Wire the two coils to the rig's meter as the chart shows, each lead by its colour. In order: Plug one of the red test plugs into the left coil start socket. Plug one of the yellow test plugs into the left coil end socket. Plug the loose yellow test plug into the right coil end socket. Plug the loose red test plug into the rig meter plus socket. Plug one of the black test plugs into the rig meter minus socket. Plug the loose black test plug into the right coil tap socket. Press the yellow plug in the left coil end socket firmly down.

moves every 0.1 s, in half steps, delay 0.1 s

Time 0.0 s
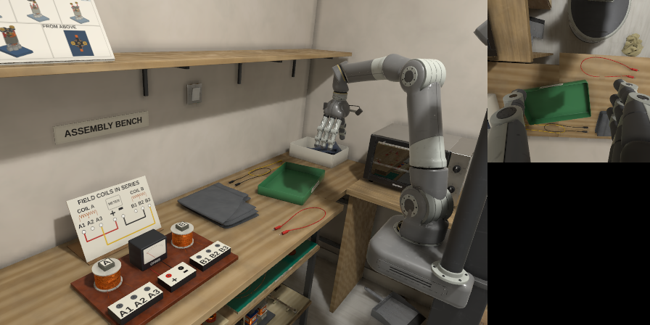C521 R603613614500600500436500423152t500408676i530590678m500590678r470590678e637532521

hold
Ri500503499r500503499
Ri500513494r500513494
Ri500520490r500520490
Ri500527483r500527483
Ri500521485r500521485
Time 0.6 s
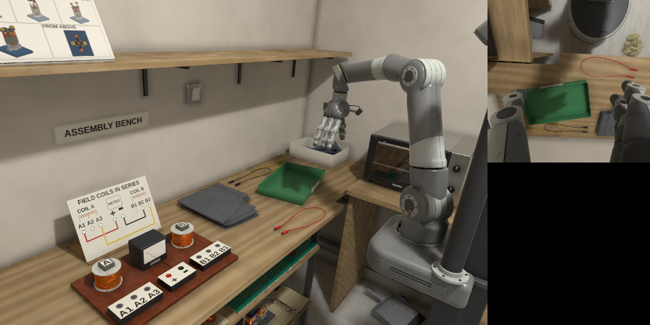C521 R603613614500600500436500423152t500407676i530610668m500590678r470610668e637532521

Ri500514489r500514489
Ri500507494r500507494
hold
Rt500501500m500499500
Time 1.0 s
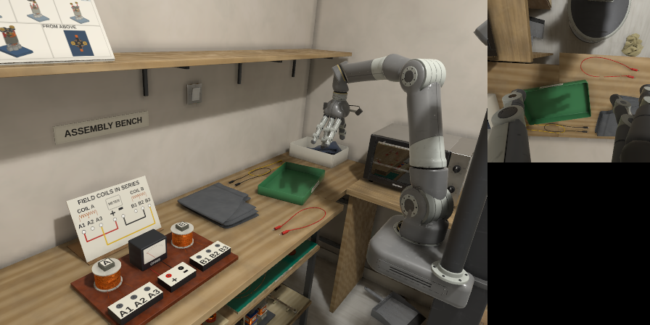C521 R603613614500600500436500423152t500407676i530624657m500590678r470624657e637532521

R498502498t500509500m500491500
R495506493t500512500m500488500
R488512486500498500500t500511499m500489499
R480518479500492502500t500509499m500490499
R471528470501484504500t500507500m500489500
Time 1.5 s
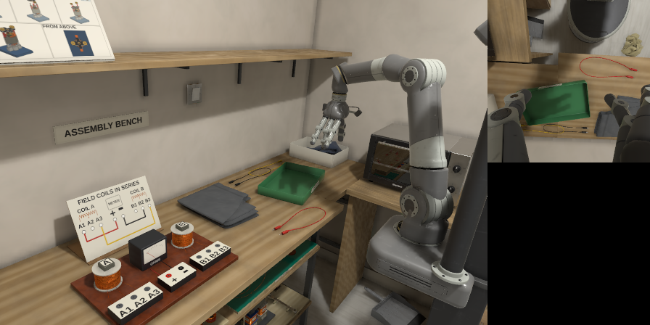C521 R601615611500600500437500422133t500420676i530624657m500576678r470624657e637532520

R463536459503478506500t500507500m500488500
R456544453503470506500t500507500m500488500
R451548445501460508500t500507500m500488500
R449550446500454512500t500508500m500488500
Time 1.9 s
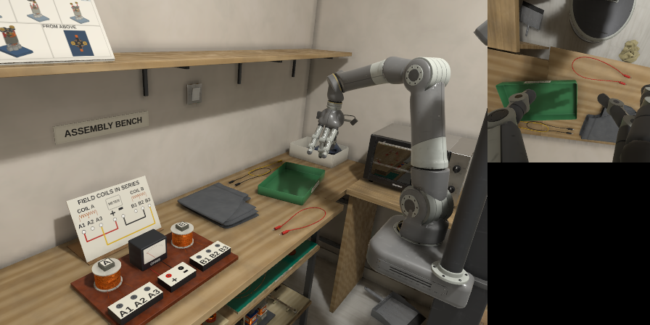C521 R592623602496600501454499411111t500428676i530625657m500562678r470625657e637531515

R448552444500452512500t500508499m500488500
R448552444500450512500t500509500m500488497
R446554444498450512500t500509500m500488492
R456546454497460509500t500510500m500487485
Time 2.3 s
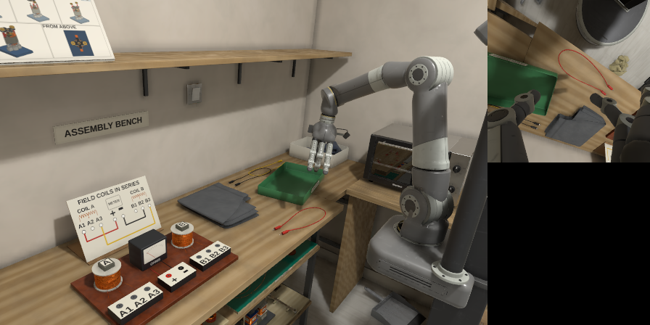C521 R580635589487599498491496400086t500437676i530625657m500547676r470625657e637530513

R473528472497476507500t500510500m500488486e509504517
R483516483497484505500t500510500m500489491e522504523
R488516486499486504500t500510495m500490496e525504526
R485516484499486504500t500512490m500491499e523504527
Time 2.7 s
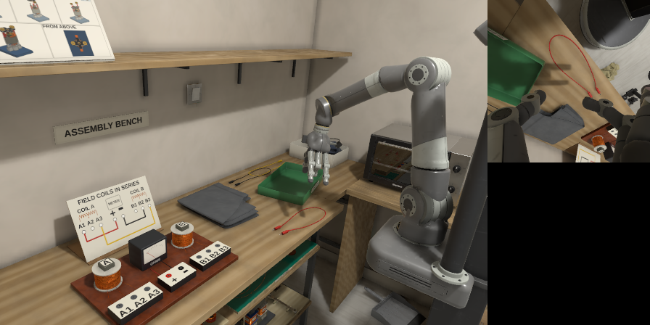C521 R574642583484599493511495401060t500448676i530625657m500531661r470625657e640531518

R483516483499486504500t500512485e520506525
R485516484499486504500t500513486m500495500e519508527
R475526474497478505500t500510491m500496500e526516546
R464538463495466507500t500507496e532528572
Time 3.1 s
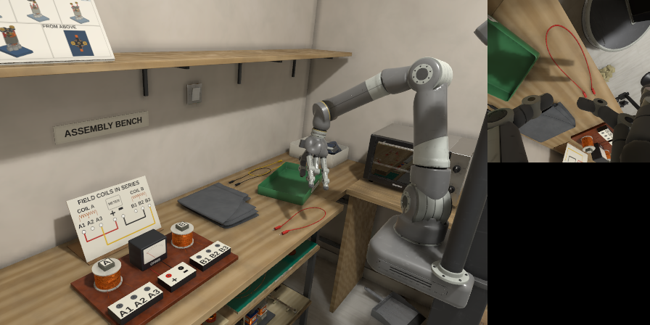C521 R570646579482598490523494403035t500465660i530625657m500523660r470625657e645533525

R457546458493460509500t500505499e533538588
R451550451493456509500t500505501e527552601
R451554449493454507500t500507501e518566609
R452554453491456508500e508578608
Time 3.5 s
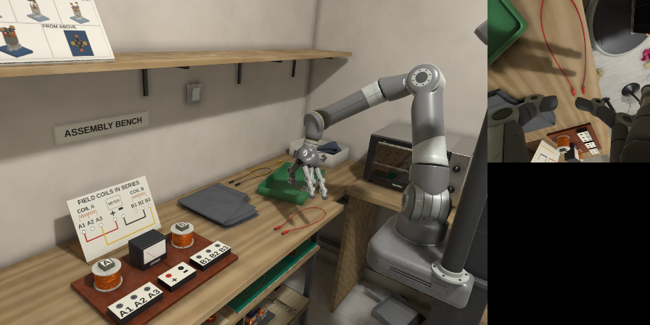C521 R560656569482596480553492415026t500471658i530625657m500521660r470625657e650544547

R454552455491462506500t500501499m500499499e498584600
R461550458495468505500t500501499i500498502m500495498r500498502e487580583
R466546465497474505500t500502500i500501500m500500499r500501500e482570566
R473538474496484503500t500502499i500499501m500497499r500499501e484558551
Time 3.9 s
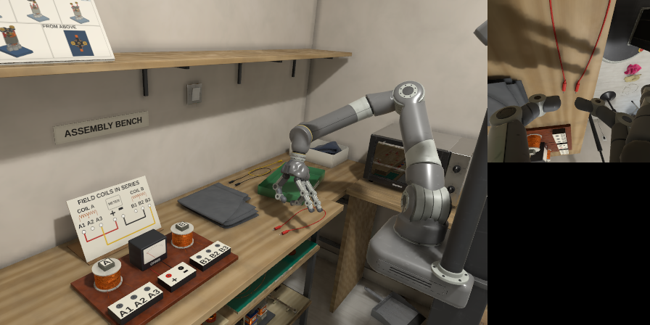C521 R551668559485594470575490434020t500475658i530624657m500518659r470624657e648562566

R483528483498492500500t500502500i500500499m500502501r500500499e490546536
R490518487498496500500m500502501e498532523
R495510493i500504496r500504496e502520514
Ri500505496r500505496e503510508
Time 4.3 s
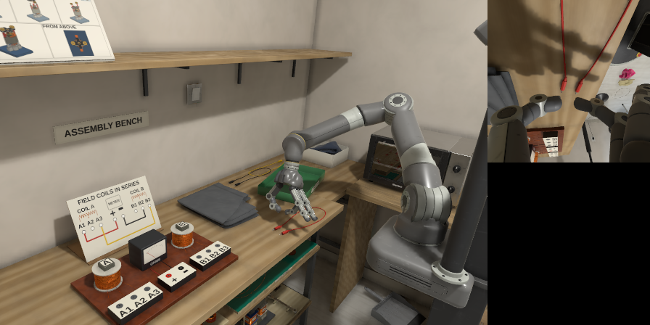C521 R547673555487593467579490439020t500477658i530620661m500520660r470620661e647570572

hold
R500500500
Ri500501499r500501499
R500502500
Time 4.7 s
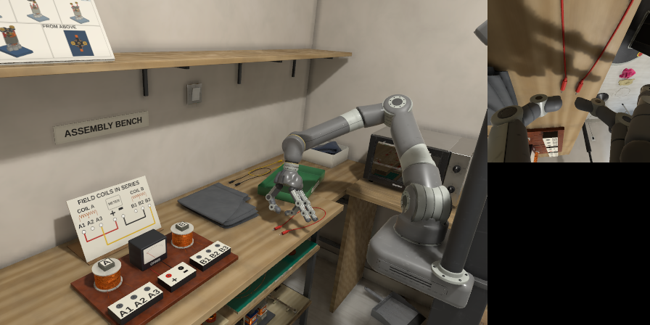C521 R547674555487593467579490439020t500477658i530625657m500520660r470625657e647570572

R500506500
R498512498
R495520497
R495528497502502500500
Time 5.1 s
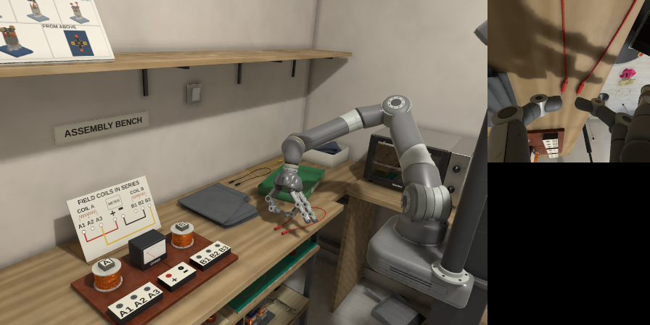C521 R546676555487593467579490439020t500477658i530625657m500520660r470625657e646572573

R495530497
R495528495500502502500
R497522496
R498512498
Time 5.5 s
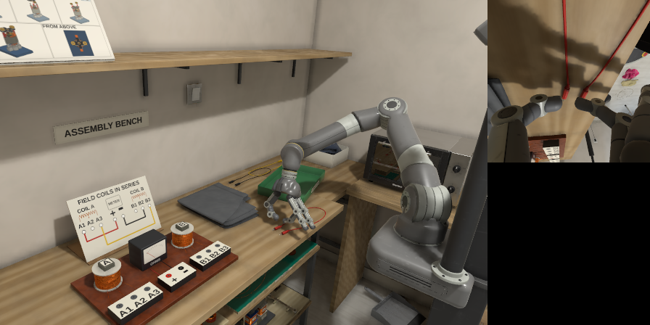C521 R545683554486594468578490438020t500477658i530625657m500520660r470625657e644574574

hold
R500502500
hold
hold
R500504500
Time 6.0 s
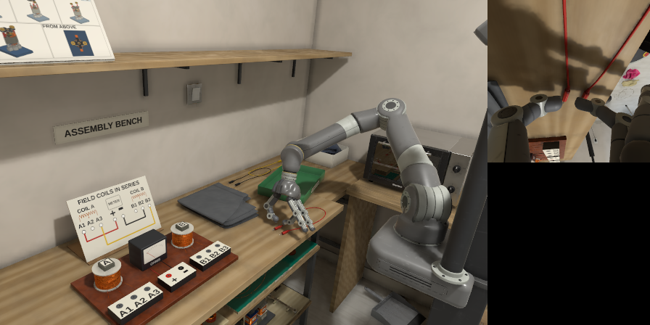C521 R545683554486594468578490438020t500477658i530625657m500520660r470625657e644574575

R500512500
R500520498
R500524498
R500522500
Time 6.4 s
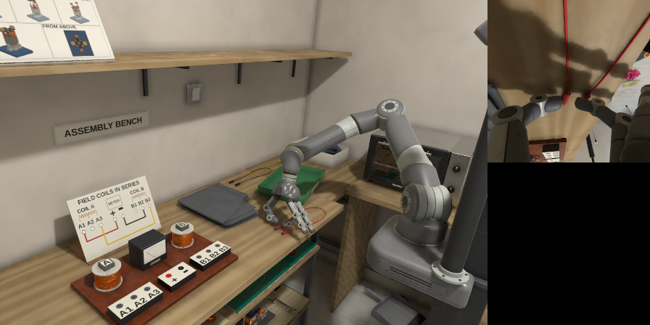C521 R545687554486594468578490438020t500477658i530625657m500520660r470625657e642576576

R500518500
R500512500
R502512500500498498500t500499502
hold
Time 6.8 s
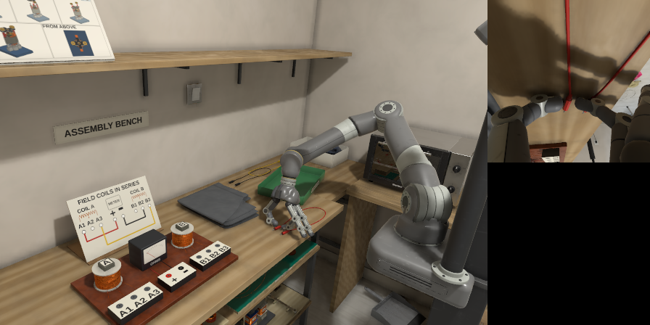C521 R545689554485594468578491438018t500479656i530625657m500520660r470625657e641577576

R504512499t500498503
Rt500497504
hold
Rt500501503m500496500
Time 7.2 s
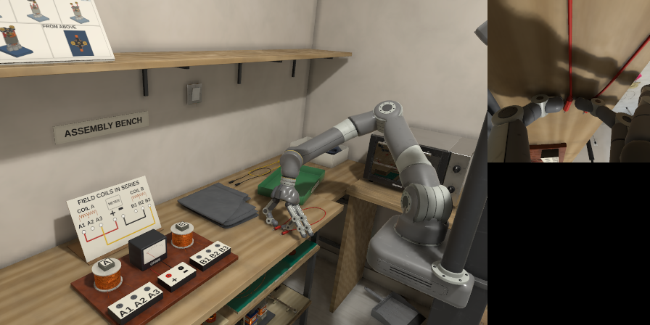C521 R545689554485594468579492439018t500479655i530625657m500520660r470625657e641577576

Rt500502503m500495500
Rm500495500
Rt500502502m500495500
Rt500502502m500495500
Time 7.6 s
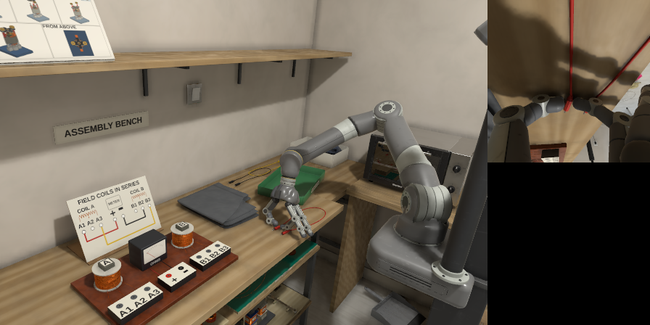C521 R544689554485594469579492439011t500481656i530625657m500516660r470625657e641577576

Rm500495500
Rt500499501m500497498
Rt500505498i500496503m500489493r500496503
Rt500510495i500493506m500482488r500493506
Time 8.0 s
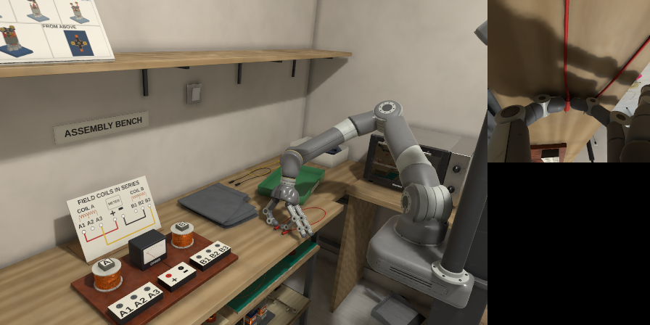C521 R545689554485594469579492439006t500482655i530624657m500512659r470624657e641577576

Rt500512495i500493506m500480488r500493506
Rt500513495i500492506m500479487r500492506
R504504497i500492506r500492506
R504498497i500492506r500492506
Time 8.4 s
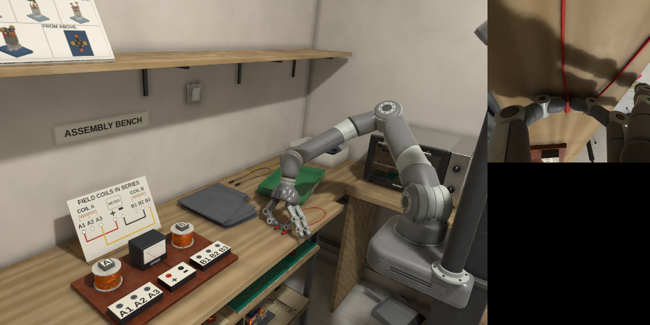C521 R545689554486594468579491439004t500483655i530615665m500511659r470615665e641577576

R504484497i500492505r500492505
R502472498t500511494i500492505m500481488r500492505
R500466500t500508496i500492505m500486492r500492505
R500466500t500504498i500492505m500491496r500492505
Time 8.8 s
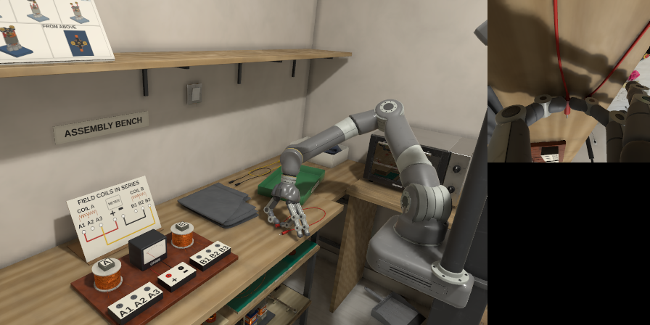C521 R545685554486594468579490439003t500484656i530605671m500510659r470605671e643574575

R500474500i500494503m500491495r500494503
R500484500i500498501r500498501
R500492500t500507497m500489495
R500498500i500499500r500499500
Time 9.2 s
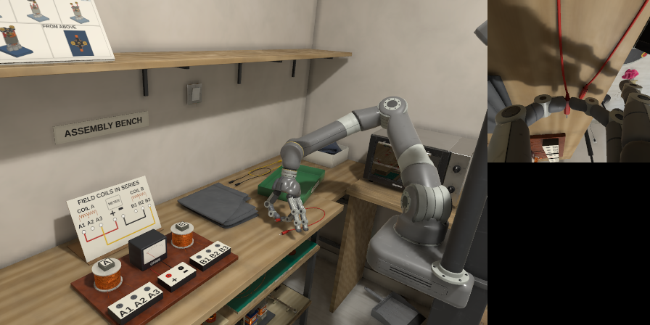C521 R545680554486594468578490439004t500483657i530599675m500510660r470599675e644572573

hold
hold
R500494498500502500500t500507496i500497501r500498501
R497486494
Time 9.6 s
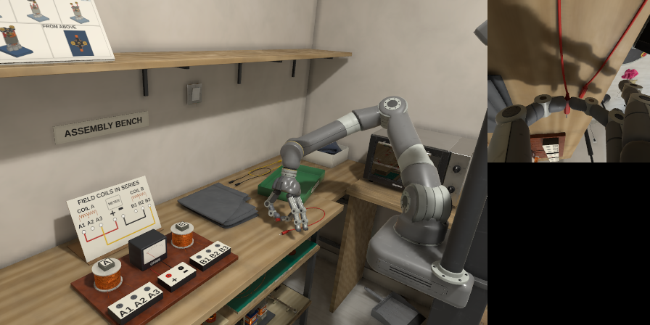C521 R545680554486594468578490439003t500483657i530598675m500510660r470598675e644572573

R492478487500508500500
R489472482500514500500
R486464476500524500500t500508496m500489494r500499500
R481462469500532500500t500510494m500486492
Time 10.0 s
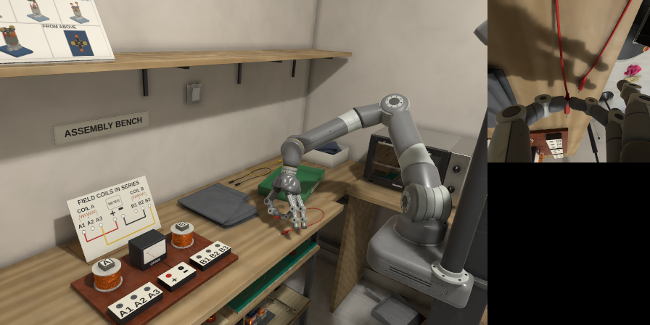C521 R543674550484594469573490432003t500483657i530595676m500510660r470596676e644567570

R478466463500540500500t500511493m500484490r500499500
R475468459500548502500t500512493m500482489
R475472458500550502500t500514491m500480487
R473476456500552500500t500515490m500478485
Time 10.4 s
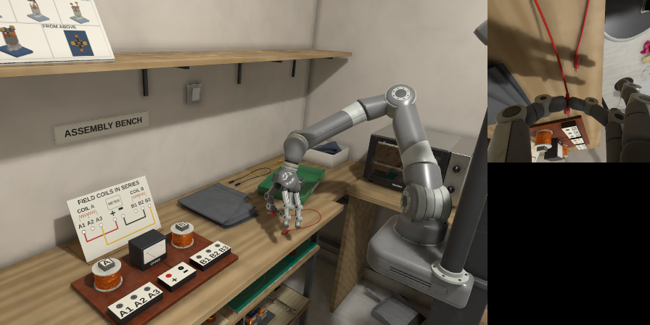C521 R538667542474594477546491412003t500484657i530595676m500510660r470595676e643555559

R471480456498552500500i500499500
R472482454498552502500
R473482456500552502500
R471484456500552500500
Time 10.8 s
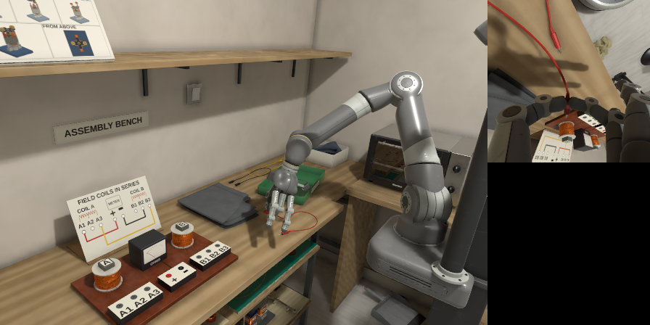C521 R531662533466593488508491401003t500484657i530594676m500510660r470595676e636542542

R468486455500552500500
R471486456500550500500e460470417
R473488460500546500500e465480433
R474490464500544500500e466486439
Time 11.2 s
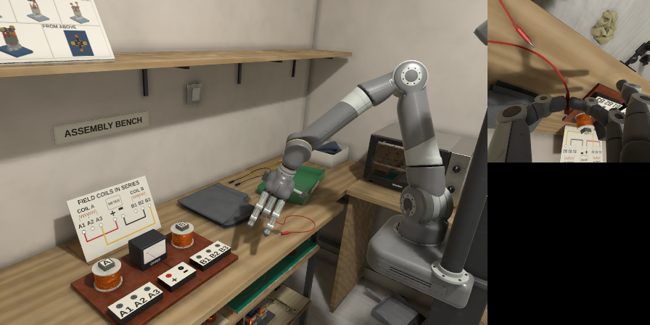C521 R525659523465594502469491405003t500484657i530594676m500510660r470595676e627535523

R472490464500544500500e467492447
R472488462500544502500e467498457
R472488462502544502500
R471490460500546500500
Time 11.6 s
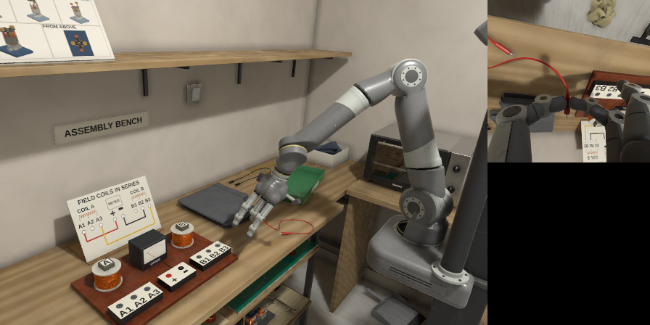C521 R518657515467593514439490421003t500484657i530594676m500510660r470595676e619534513

R467492457498550498500
R465492457495552497500
R465490457493552495500
R465490459487550496500m500478487
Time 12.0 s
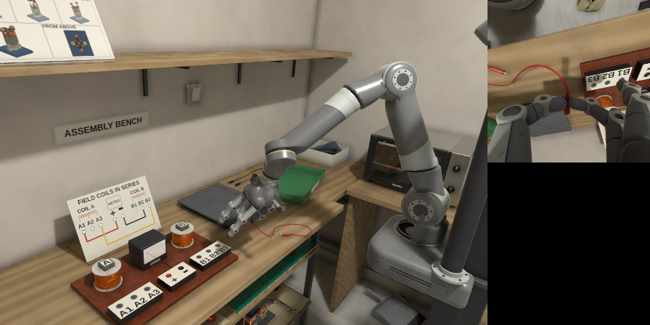C521 R511655506476595523414490450003t500484657i530594676m500510660r470595676e607538510

R465492459483548495500
R465492461479546495500
R466492463477544498500
R468492465475546498500
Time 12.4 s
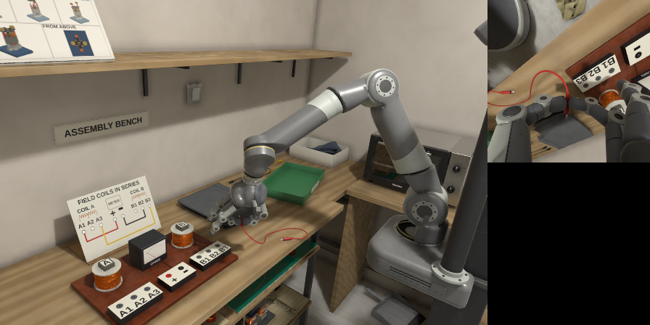C521 R503653497488598516401490487003t500484657i530594676m500510661r470595676e597544511

R466494465476546500500
R466494465476544504500
R468494465475546506500
R468492465475546510500
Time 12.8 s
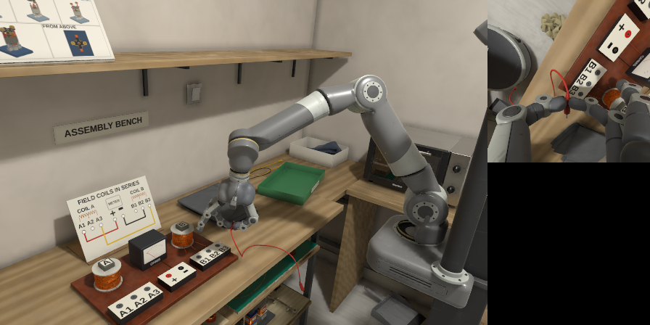C521 R496652488490600502404490524003t500484657i530594676m500510661r470595676e591547512

R466494465476546512500e498506511
R468494465478546512500
R468494467478546514500
R468494465481544517500
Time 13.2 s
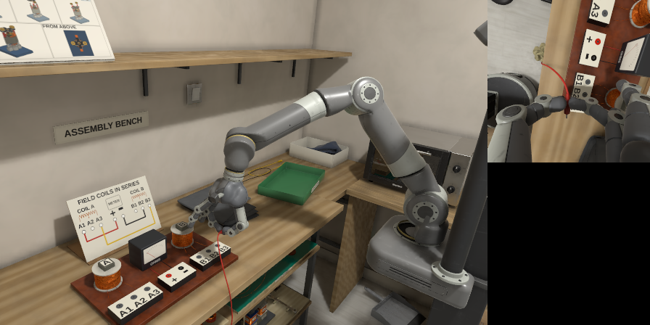C521 R488651480481598489420490559003t500484658i530594676m500510661r470595676e591548512

R468496467483544519500
R466496465483546521500
R466496465485546523500
R468496465489544522500
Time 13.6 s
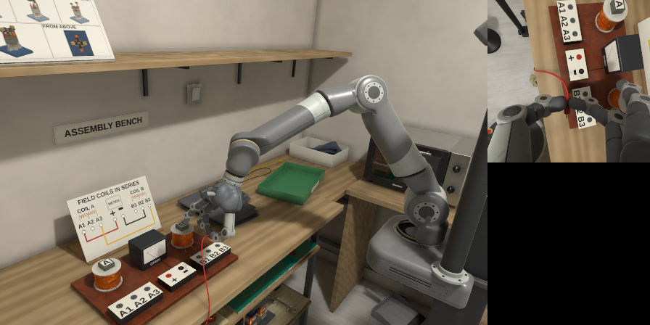C521 R480650472463592487447490584003t500484658i530594676m500510661r470595676e593545506

R466496465492544524500
R468496467492536524500t500515489m500479487
R471496470494526523500
R471498474498522523500
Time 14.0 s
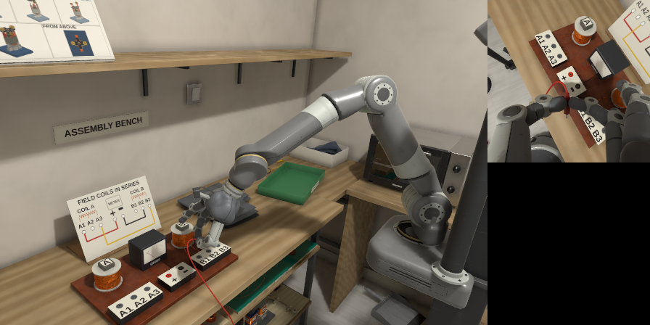C521 R472649465445584494476491597003t500484657i530594676m500510661r470595676e593544492

R471498474497516521500
R474498476499510518500
R477500483499506516500
R479500481499506516500
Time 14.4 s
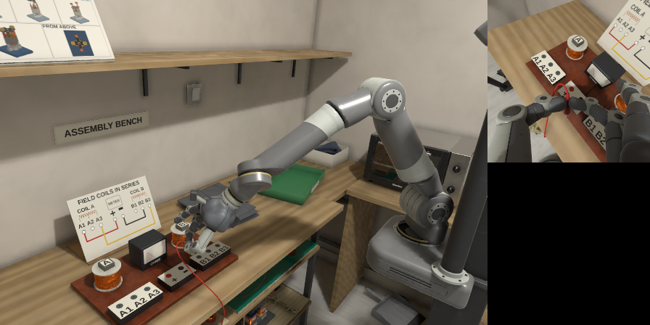C521 R466648460434575499488491599003t500484657i530594676m500510661r470595676e593545479

R477500482499506516500
R476500480499504516500
R475502482499504516500
R475500482499502516500
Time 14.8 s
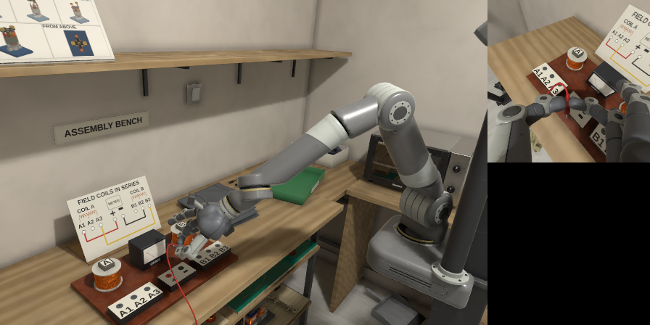C521 R460649456425567500492491599003t500484657i530594676m500510661r470595676e594549463

R474498480499500516500
R475500482499500516500
R475500482501500516500
R474498480501500518500
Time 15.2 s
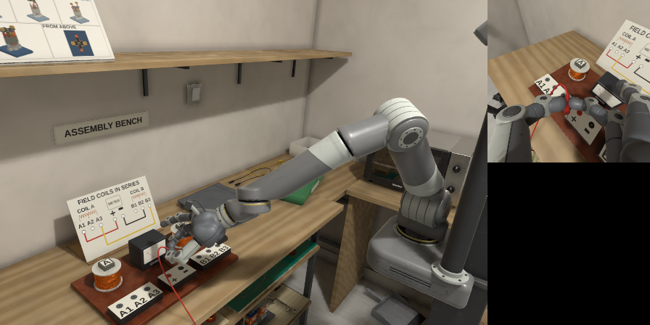C521 R455649451418558499493492599003t500484657i530594676m500510661r470595676e595557445

R466502477500500522500e500572413
R455508471499500529500e491594410
R448512466497498533500e486610415
R445514462498498535500e482618428
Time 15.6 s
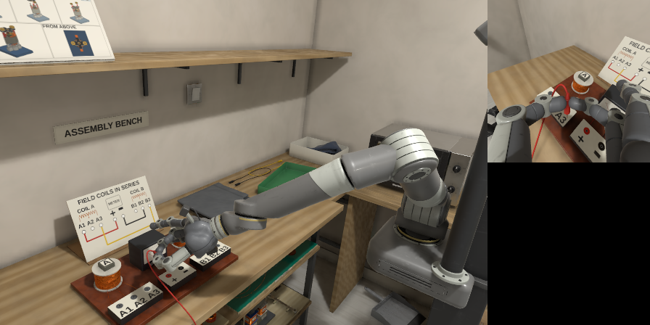C521 R446649445409542498494491599003t500484657i530594676m500510661r470595676e593575427

R446520464498498535500e476624443
R446528466498498535500e471624460
R452536469499498533500e470618477
R460542476499498529500e473620484
